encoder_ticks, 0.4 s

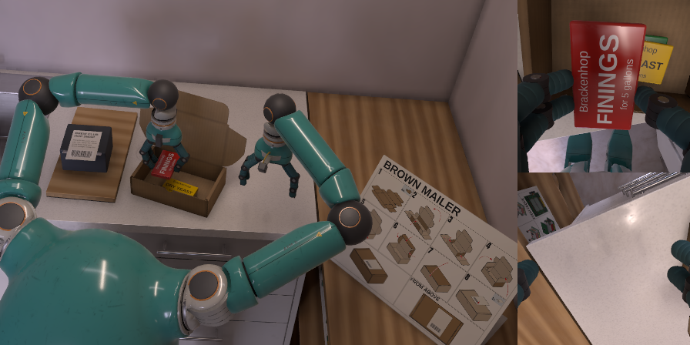R joints 133 79 -74 103 116 -106 -33, 460 -233 1071, -1 0 -100, -1 100 0, 107, tips 0 -63 146, 12 61 146, -12 61 147. L joints 132 53 -74 100 -70 96 -7, 466 49 1021, 5 1 -100, 8 -100 0, 47, tips 0 33 145, 12 -31 147, -12 -31 147. Torso joints 382. Base. Camera -697 -504 2246, 70 18 -69, 34 -94 9
3562,2952,1202,3218,3373,846,1669,107,0,-63,146,12,61,146,-12,61,147,3554,2646,1203,3189,1246,3145,1974,47,0,33,145,12,-31,147,-12,-31,147,382,0,0,2048

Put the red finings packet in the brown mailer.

3563,2953,1203,3218,3373,845,1669,107,0,-63,146,12,61,146,-12,61,147,3515,2576,1160,3183,1187,3074,2009,32,0,22,143,12,-22,145,-12,-23,145,381,0,0,2048
